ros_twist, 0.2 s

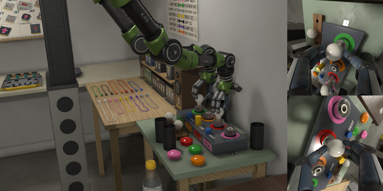R 569 -56 129, -39 -26 -88, -74 -47 47, 37, tips 0 -27 145, 12 27 146, -12 27 147. L 571 163 130, -47 -5 -88, 88 10 -47, 37, tips 0 27 145, 12 -28 146, -12 -28 146. Base. Camera -149 -1471 713, 24 92 -30, 96 -27 -6

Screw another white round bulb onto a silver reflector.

right_twist: {linear: {x: 0.000, y: 0.000, z: 0.000}, angular: {x: 0.00, y: 0.00, z: 0.00}}
right_gripper: {position: 0.041}
right_thumb: {thumb_x: 0.000, thumb_y: -0.018, thumb_z: 0.001}
right_index: {index_x: 0.000, index_y: 0.022, index_z: 0.001}
right_middle: {middle_x: 0.000, middle_y: 0.022, middle_z: 0.000}
left_twist: {linear: {x: 0.000, y: 0.000, z: 0.000}, angular: {x: 0.00, y: 0.00, z: 0.00}}
left_gripper: {position: 0.041}
left_thumb: {thumb_x: 0.000, thumb_y: 0.022, thumb_z: 0.001}
left_index: {index_x: 0.000, index_y: -0.018, index_z: 0.000}
left_middle: {middle_x: 0.000, middle_y: -0.017, middle_z: 0.000}
cmd_vel: {linear: {x: 0.000, y: 0.000}, angular: {z: 0.00}}
